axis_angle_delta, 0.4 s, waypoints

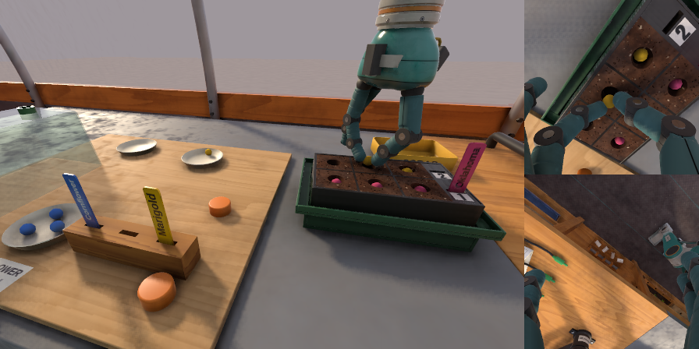R 166 -522 224, 0 0 -100, -71 70 0, 126, tips 0 -75 146, 12 74 147, -12 74 147. L 524 -25 79, 0 0 -100, -76 -65 0, 33, tips 0 10 146, 12 -69 147, -12 -12 147. Base. Head 18 29. Camera 191 29 208, 83 27 -48, 31 -95 0

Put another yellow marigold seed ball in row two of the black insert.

right position: 0.0 0.0 0.0; rotation: -0.04 0.27 -0.96 0.8; thumb: 0.0 0.0 0.0; index: 0.0 0.0 0.0; middle: 0.0 0.0 0.0
left position: 0.1 -0.2 -0.2; rotation: 0.89 0.44 0.14 0.3; gripper: 2.0; thumb: 0.0 -0.3 -0.2; index: 0.0 0.1 0.0; middle: 0.0 0.5 -0.2
base: 0.0 0.0 0.0
head: -1.0 -0.5
